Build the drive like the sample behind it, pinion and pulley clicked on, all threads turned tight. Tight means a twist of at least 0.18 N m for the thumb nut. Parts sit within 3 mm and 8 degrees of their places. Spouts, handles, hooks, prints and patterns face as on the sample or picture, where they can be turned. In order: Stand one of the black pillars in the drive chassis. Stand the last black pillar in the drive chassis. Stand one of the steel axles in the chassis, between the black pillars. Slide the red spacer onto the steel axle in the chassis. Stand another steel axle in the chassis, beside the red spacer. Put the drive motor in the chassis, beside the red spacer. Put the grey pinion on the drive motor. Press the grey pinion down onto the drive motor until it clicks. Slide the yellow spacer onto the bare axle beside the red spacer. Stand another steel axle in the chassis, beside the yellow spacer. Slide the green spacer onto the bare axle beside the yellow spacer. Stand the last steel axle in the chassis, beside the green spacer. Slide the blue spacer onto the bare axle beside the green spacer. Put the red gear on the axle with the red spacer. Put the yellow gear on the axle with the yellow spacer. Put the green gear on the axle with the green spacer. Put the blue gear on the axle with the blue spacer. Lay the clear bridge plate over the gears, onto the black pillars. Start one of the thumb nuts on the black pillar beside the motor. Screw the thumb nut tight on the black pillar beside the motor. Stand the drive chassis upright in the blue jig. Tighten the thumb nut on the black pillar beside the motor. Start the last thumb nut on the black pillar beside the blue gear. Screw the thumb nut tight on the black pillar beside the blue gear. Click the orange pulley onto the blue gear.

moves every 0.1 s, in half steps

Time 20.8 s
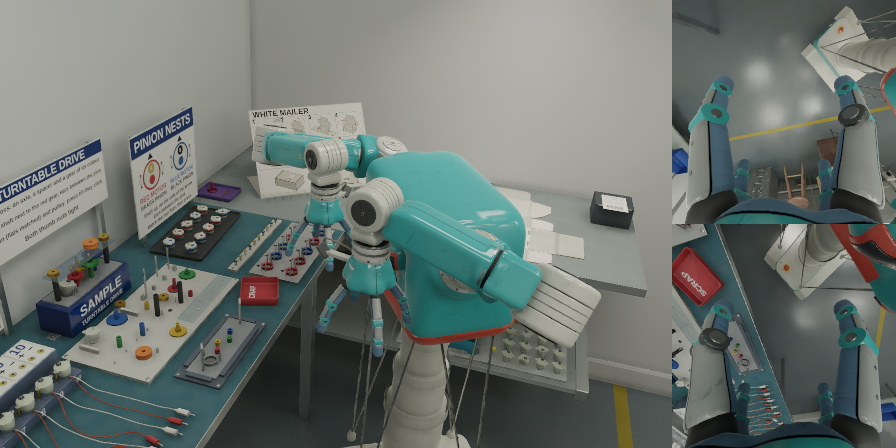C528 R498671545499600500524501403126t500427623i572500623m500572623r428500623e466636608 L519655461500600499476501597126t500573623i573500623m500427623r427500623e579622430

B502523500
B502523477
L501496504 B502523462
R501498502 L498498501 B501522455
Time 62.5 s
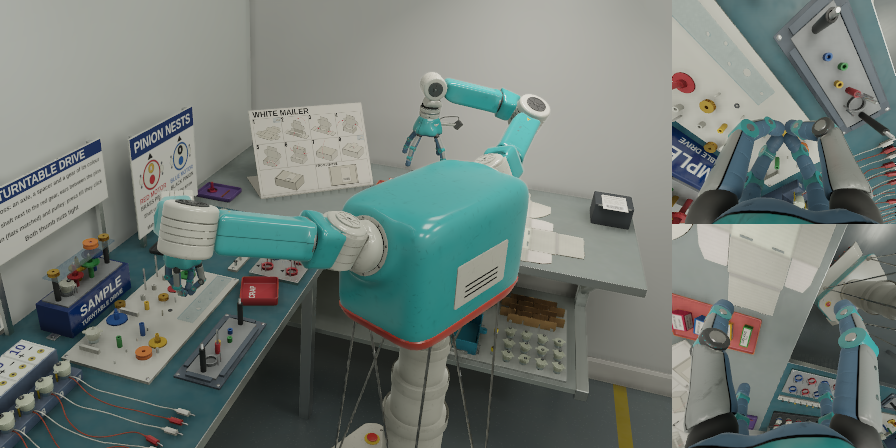C528 R571671689500600500429500430126t500427623i572500623m500572623r428500623e642634686 L420704554501600500598499481006t500510621i508500620m500491620r492500620e440628488

L430502578501498502500t500492495i488500493m500512493r512500493e462494589
L428500576t500503502i505500503m500496503r495500503e468500590
L430500575501500502500
L428500576i507500504r493500504
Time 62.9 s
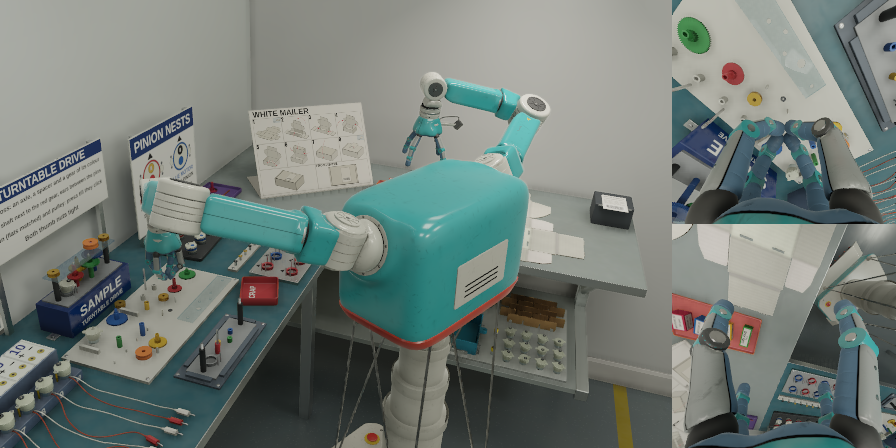C528 R571671689500600500429500430126t500427623i572500623m500572623r428500623e642634686 L405704571501600500598499481009t500511622i510500621m500489622r490500621e433628508

L430498575
L434500570499500503500
L443502559
L456502545
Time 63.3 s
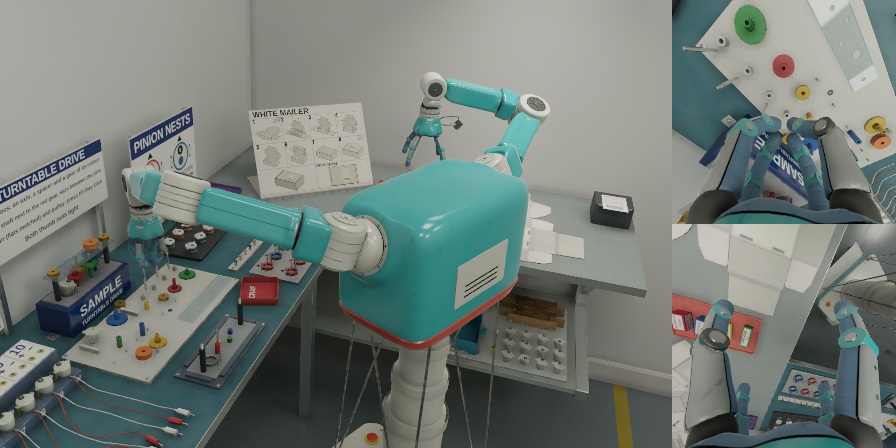C528 R571671689500600500429500430126t500427623i572500623m500572623r428500623e642634686 L391705586501600500598499481013t500513623i513500623m500487623r487500623e430634527

L470504528
L486506515
hold
L498500501
